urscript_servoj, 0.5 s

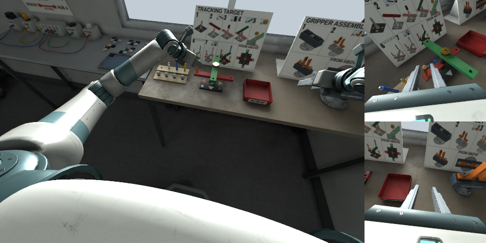R joints 80 68 -83 118 -133 65 62, 686 -403 157, 71 -4 -71, -6 -100 0, 44. L joints 56 28 -49 97 -132 67 16, 786 85 114, 61 -42 -67, -57 -82 0, 34. Torso joints 657. Base. Camera 123 15 568, 53 13 -84, 23 -97 0
servoj([1.4015, 1.1939, -1.4429, 2.0624, -2.3156, 1.1317, 1.0841]) # right
rq_move(167) # right
servoj([0.9746, 0.4969, -0.8520, 1.6848, -2.3109, 1.1698, 0.2737]) # left
rq_move(187) # left
set_torso([0.657])
set_base([0.000, 0.000, 0.0000])

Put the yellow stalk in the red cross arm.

servoj([0.9708, 0.5745, -0.8185, 1.8250, -2.2947, 1.2469, 0.3474]) # left
